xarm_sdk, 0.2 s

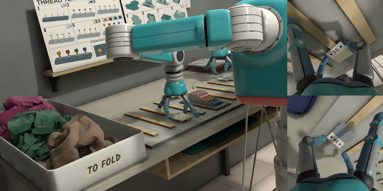R 468 -403 56, 0 0 -100, 21 98 0, 57, tips 0 -35 123, 97 0 108, 0 35 123, -94 0 110. L 373 127 33, 0 -1 -100, -21 -98 1, 58, tips 0 35 123, 96 0 109, 0 -36 123, -95 0 110. Base. Camera -318 1101 456, 63 -73 -27, -77 -62 -13
right.set_servo_cartesian([467.6, -403.2, 55.6, -179.7, 0.0, 168.1])
right.set_gripper_position(386)
right.move_thumb(0.0, -35.4, 122.9)
right.move_index(96.5, 0.0, 108.3)
right.move_middle(0.0, 35.3, 122.9)
right.move_ring(-94.4, 0.0, 110.2)
left.set_servo_cartesian([372.8, 126.6, 33.3, 179.6, -0.2, -11.9])
left.set_gripper_position(388)
left.move_thumb(0.0, 35.5, 123.5)
left.move_index(96.1, 0.0, 108.7)
left.move_middle(0.0, -35.5, 123.3)
left.move_ring(-94.9, 0.0, 109.8)
base.move(0.0, 0.0, 0.0)

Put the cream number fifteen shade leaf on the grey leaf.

right.set_servo_cartesian([467.7, -402.8, 54.7, -179.6, 0.1, 168.1])
right.set_gripper_position(385)
right.move_thumb(0.0, -36.1, 122.9)
right.move_index(96.6, 0.0, 108.4)
right.move_middle(0.0, 35.6, 122.9)
right.move_ring(-96.2, 0.0, 108.5)
left.set_servo_cartesian([372.7, 126.7, 33.3, 179.6, -0.2, -11.9])
left.set_gripper_position(391)
left.move_thumb(0.0, 35.4, 123.6)
left.move_index(96.4, 0.0, 108.5)
left.move_middle(0.0, -36.3, 123.4)
left.move_ring(-96.5, 0.0, 108.9)
base.move(0.1, 0.0, 0.0)
